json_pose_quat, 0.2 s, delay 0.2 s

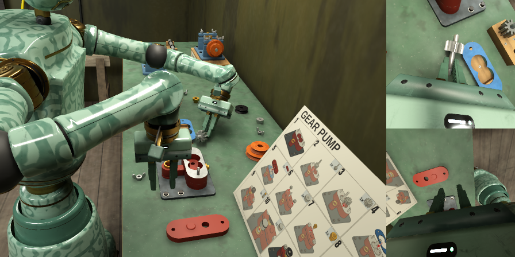R 423 -379 145, 0 -1 -100, -99 -13 0, 30. L 561 32 23, -34 -52 -78, -84 54 0, 11. Base. Camera 438 -941 607, 7 86 -50, 100 -5 4
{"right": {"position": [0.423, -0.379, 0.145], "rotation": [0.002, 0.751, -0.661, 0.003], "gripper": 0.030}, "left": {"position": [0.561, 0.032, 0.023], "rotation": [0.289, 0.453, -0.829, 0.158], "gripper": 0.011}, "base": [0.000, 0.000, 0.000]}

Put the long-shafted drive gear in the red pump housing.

{"right": {"position": [0.422, -0.379, 0.146]}, "left": {"position": [0.553, 0.015, 0.101], "rotation": [0.217, 0.419, -0.876, 0.102], "gripper": 0.000}}
